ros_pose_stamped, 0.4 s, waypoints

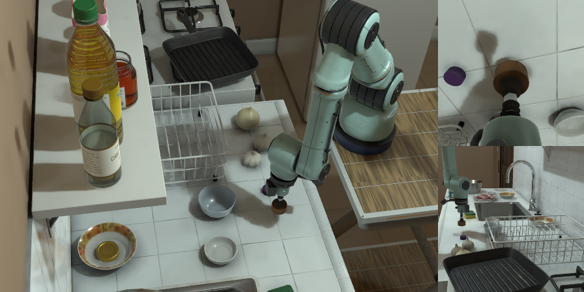R 545 118 919, 0 0 -100, 0 100 0, 0. Camera 947 1206 2257, -15 -70 -70, -98 17 3
pose: {position: {x: 0.5452, y: 0.1183, z: 0.9190}, orientation: {x: 0.000, y: -1.000, z: 0.000, w: 0.001}}
gripper: {position: 0.0000}

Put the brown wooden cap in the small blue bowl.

pose: {position: {x: 0.6203, y: 0.0938, z: 0.9602}, orientation: {x: 0.000, y: -1.000, z: 0.001, w: 0.002}}
